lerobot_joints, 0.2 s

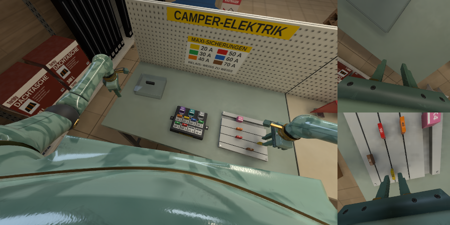R joints 69 70 -116 92 91 -51 -40, 328 -450 67, 0 1 -100, 99 -13 0, 23. L joints 32 29 -20 66 70 -110 -29, 482 383 97, 0 0 -100, -93 -37 0, 40. Torso joints 547. Base. Camera 82 11 686, 47 8 -88, 17 -99 0
{"right_j1.pos": 68.6, "right_j2.pos": 69.8, "right_j3.pos": -115.7, "right_j4.pos": 92.2, "right_j5.pos": 91.2, "right_j6.pos": -51.2, "right_j7.pos": -39.6, "right_grip.pos": 21, "left_j1.pos": 32.0, "left_j2.pos": 29.4, "left_j3.pos": -19.6, "left_j4.pos": 65.9, "left_j5.pos": 70.4, "left_j6.pos": -110.4, "left_j7.pos": -28.9, "left_grip.pos": 37, "t1.pos": 546.7, "forward.pos": 0.0, "left.pos": 0.0, "turn_left.pos": 0.0}

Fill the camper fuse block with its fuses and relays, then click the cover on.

{"right_j1.pos": 67.6, "right_j2.pos": 69.3, "right_j3.pos": -115.8, "right_j4.pos": 91.7, "right_j5.pos": 89.5, "right_j6.pos": -49.7, "right_j7.pos": -39.0, "right_grip.pos": 21, "left_j1.pos": 32.0, "left_j2.pos": 29.4, "left_j3.pos": -19.5, "left_j4.pos": 65.9, "left_j5.pos": 70.4, "left_j6.pos": -110.4, "left_j7.pos": -28.9, "left_grip.pos": 37, "t1.pos": 546.7, "forward.pos": 0.0, "left.pos": -0.1, "turn_left.pos": 0.0}
